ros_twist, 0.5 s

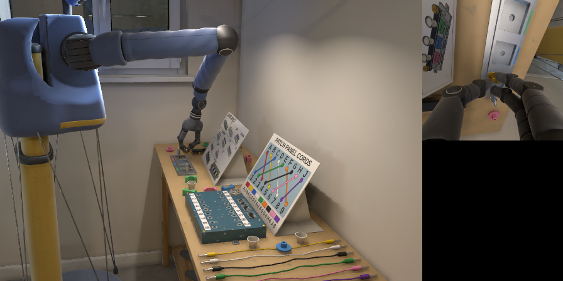R 616 -28 940, -17 21 -96, -98 10 20, 0, tips 0 -11 176, 15 14 178, -15 6 176. Base. Camera -225 -1920 1566, 45 85 -27, 89 -46 2

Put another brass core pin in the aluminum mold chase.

twist: {linear: {x: -0.066, y: -0.065, z: -0.014}, angular: {x: 0.00, y: 0.01, z: 0.00}}
gripper: {position: 0.000}
thumb: {thumb_x: 0.000, thumb_y: 0.000, thumb_z: 0.000}
index: {index_x: 0.000, index_y: 0.000, index_z: 0.000}
middle: {middle_x: 0.000, middle_y: 0.000, middle_z: 0.000}
cmd_vel: {linear: {x: 0.000, y: 0.000}, angular: {z: 0.000}}
